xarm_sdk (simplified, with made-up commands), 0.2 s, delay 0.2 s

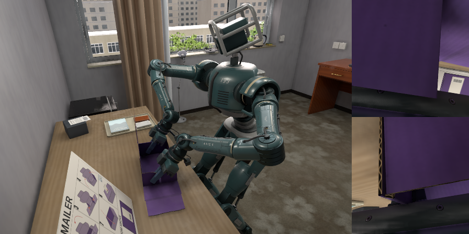R 499 -17 828, 59 -11 -80, 19 98 1, 7. L 544 195 830, 67 -13 -73, 19 98 0, 2. Base. Camera 719 863 1437, -35 -83 -43, -91 41 -4
right.set_servo_cartesian([498.7, -16.5, 828.2, 179.6, 36.5, 168.9])
right.set_gripper_position(54)
left.set_servo_cartesian([543.6, 194.9, 830.3, 179.9, 42.7, 168.8])
left.set_gripper_position(15)
base.move(0.0, 0.0, 0.0)

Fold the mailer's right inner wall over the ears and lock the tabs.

right.set_servo_cartesian([499.3, -18.8, 801.3, 180.0, 37.2, 169.3])
right.set_gripper_position(58)
left.set_servo_cartesian([540.3, 195.8, 817.7, 180.0, 42.9, 168.7])
left.set_gripper_position(36)
base.move(0.0, -0.1, 0.0)
